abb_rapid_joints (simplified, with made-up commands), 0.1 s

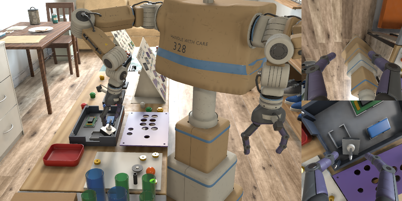R joints 94 28 -128 125 -71 -18 -3, 271 -302 92, 2 -23 -97, -99 -14 1, 63, tips 0 -40 146, 0 39 147. L joints 120 64 -122 138 -78 4 -67, 262 363 212, 0 0 -100, 67 -75 0, 78, tips 0 48 146, 0 -47 147. Torso joints 586. Base. Camera 1067 628 749, -68 -60 -43, -65 76 -2
T_ROB_R: MoveAbsJ [93.8,27.9,-128.3,124.8,-71.0,-18.1,-3.5], v10, fine, tool0;
T_ROB_R: g_MoveTo 62.9;
T_ROB_R: Set_thumb [0.0,-40.1,146.1];
T_ROB_R: Set_index [0.0,39.4,146.7];
T_ROB_L: MoveAbsJ [119.6,64.1,-121.6,137.8,-77.7,4.4,-67.5], v10, fine, tool0;
T_ROB_L: g_MoveTo 77.7;
T_ROB_L: Set_thumb [0.0,47.5,146.3];
T_ROB_L: Set_index [0.0,-46.8,146.6];
Set_torso [586.3];
Set_base [0.0,0.0,0.0];

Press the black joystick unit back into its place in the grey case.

T_ROB_R: MoveAbsJ [90.2,29.1,-129.7,121.0,-68.6,-21.5,-7.8], v200, fine, tool0;
T_ROB_R: g_MoveTo 63.4;
T_ROB_R: Set_thumb [0.0,-40.3,146.1];
T_ROB_R: Set_index [0.0,39.0,146.3];
T_ROB_L: g_MoveTo 78.1;
T_ROB_L: Set_thumb [0.0,47.6,146.0];
T_ROB_L: Set_index [0.0,-47.6,146.6];
